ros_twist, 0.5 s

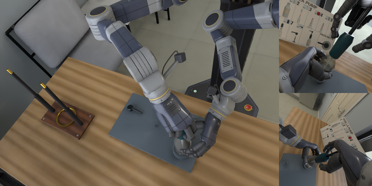R 531 -14 223, 0 0 -100, 42 91 -1, 44, tips 15 17 124, 24 76 125, 6 76 125, -10 40 66, -21 39 59. L 532 -11 104, 46 -73 -50, -85 -53 0, 52, tips 15 -12 124, 21 -78 126, 4 -79 126, -12 -77 122, -28 -76 109. Base. Camera 773 108 842, -40 -39 -83, -46 87 -19

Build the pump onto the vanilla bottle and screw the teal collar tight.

right_twist: {linear: {x: 0.001, y: 0.000, z: 0.000}, angular: {x: 0.01, y: 0.00, z: 1.66}}
right_gripper: {position: 0.044}
right_thumb: {thumb_x: 0.000, thumb_y: 0.000, thumb_z: 0.000}
right_index: {index_x: 0.000, index_y: 0.000, index_z: 0.000}
right_middle: {middle_x: 0.000, middle_y: 0.000, middle_z: 0.000}
right_ring: {ring_x: 0.000, ring_y: 0.000, ring_z: 0.000}
right_little: {little_x: 0.000, little_y: 0.000, little_z: 0.000}
left_twist: {linear: {x: 0.000, y: 0.000, z: 0.000}, angular: {x: 0.00, y: 0.00, z: 0.00}}
left_gripper: {position: 0.037}
left_thumb: {thumb_x: 0.000, thumb_y: 0.000, thumb_z: 0.000}
left_index: {index_x: 0.000, index_y: 0.000, index_z: 0.000}
left_middle: {middle_x: 0.000, middle_y: 0.000, middle_z: 0.000}
left_ring: {ring_x: 0.000, ring_y: 0.000, ring_z: 0.000}
left_little: {little_x: 0.000, little_y: 0.000, little_z: 0.000}
cmd_vel: {linear: {x: 0.000, y: 0.000}, angular: {z: 0.000}}
